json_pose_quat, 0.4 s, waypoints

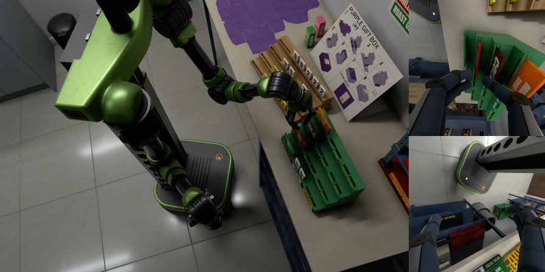R 279 -346 925, -17 47 -87, -52 71 48, 126, tips 0 -75 146, 12 74 147, -12 74 147. L 584 2 1062, 15 -24 -96, 89 45 2, 17, tips 0 18 145, 12 -16 146, -12 -17 146. Base. Camera 497 -622 2210, -22 41 -89, 97 19 -15
{"right": {"position": [0.279, -0.346, 0.925], "rotation": [0.014, 0.283, -0.924, -0.256], "gripper": 0.126, "thumb": [0.000, -0.075, 0.146], "index": [0.012, 0.074, 0.147], "middle": [-0.012, 0.074, 0.147]}, "left": {"position": [0.584, 0.002, 1.062], "rotation": [0.128, 0.519, 0.842, -0.066], "gripper": 0.017, "thumb": [0.000, 0.018, 0.145], "index": [0.012, -0.016, 0.146], "middle": [-0.012, -0.017, 0.146]}, "base": [0.000, 0.000, 0.000]}

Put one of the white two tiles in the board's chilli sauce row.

{"right": {"rotation": [0.014, 0.283, -0.925, -0.255]}, "left": {"position": [0.618, 0.156, 1.075], "rotation": [0.137, 0.481, 0.865, -0.041], "index": [0.012, -0.017, 0.146]}}
